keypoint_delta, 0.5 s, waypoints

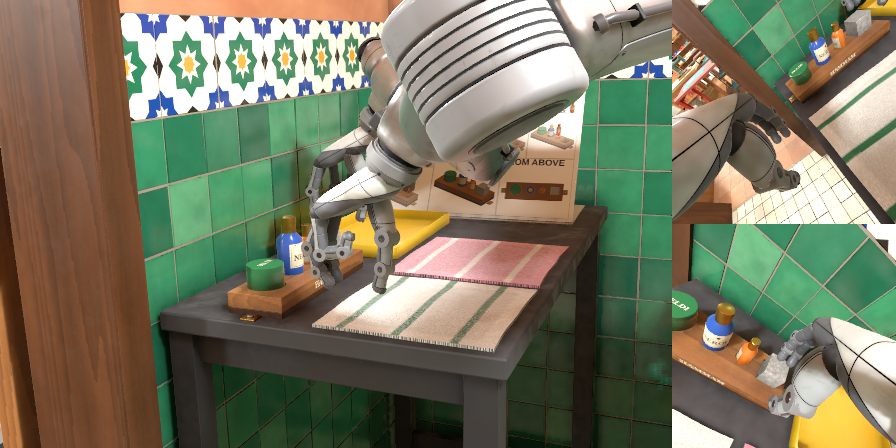R -3 261 1247, -1 100 1, -89 -1 45, 52, tips 13 16 134, 26 84 135, 7 85 135, -11 44 69. L 13 269 897, 0 100 0, 85 0 -53, 51, tips 13 -17 134, 26 -84 135, 6 -84 135, -11 -43 71. Base. Camera 1186, -1 22 98, 100 4 0

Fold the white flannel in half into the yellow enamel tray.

R597507435497499503505500499t500500500m500501500r500500502 L545538544506501502493500497t500500500i500500500m500500500r500500500 B500500500
